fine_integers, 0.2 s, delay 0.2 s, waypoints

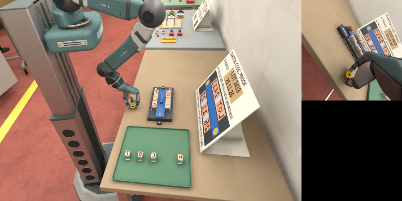R 253 -82 18, -2 -24 -97, 100 -9 0, 12, tips 15 28 124, 16 65 126, 6 44 69. Base. Camera 296 -849 671, 5 77 -63, 99 -11 -5
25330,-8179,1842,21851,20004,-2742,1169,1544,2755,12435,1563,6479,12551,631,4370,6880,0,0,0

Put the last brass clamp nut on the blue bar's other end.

25330,-8179,3842,21854,20077,-2672,0,1579,3451,12290,1588,5912,12413,630,4371,6618,-4,0,-3
